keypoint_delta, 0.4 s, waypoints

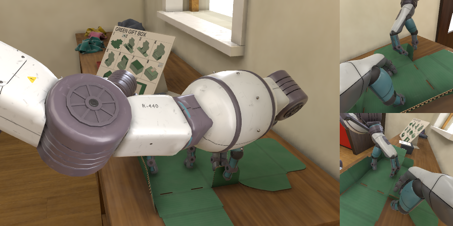R 133 477 792, -22 96 -17, -28 10 95, 29, tips 21 34 153, 30 83 155, 6 83 154. L -1 510 870, 9 97 -22, -97 3 -25, 78, tips 23 -11 153, 30 -110 155, 6 -109 153. Base. Camera 535, 0 38 93, 100 1 0

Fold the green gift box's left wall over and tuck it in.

R501501500496502515504499487t500506500i500491500m500491500 L500513501489497495500502498t499504500i500500500m499500501
